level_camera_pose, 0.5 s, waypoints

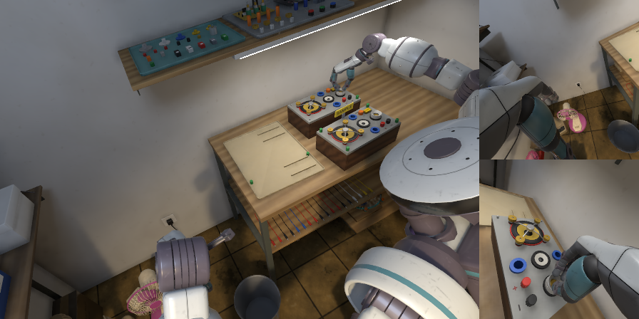R 409 789 1270, -1 100 0, -91 -1 41, 9, tips 22 44 152, 33 73 154, 9 74 154. L -232 651 306, 0 100 0, 69 0 -72, 119, tips 21 14 152, 30 -130 154, 6 -130 154. Base. Camera 944, -11 69 72, 99 16 0
R602697567499600500409499541009t500500500i500500500m500500500 L442663327500600500569500428119t500500500i500500500m500500500 B500500500

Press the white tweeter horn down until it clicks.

R603703569500600500409500541019t500494502i501504502m500502501
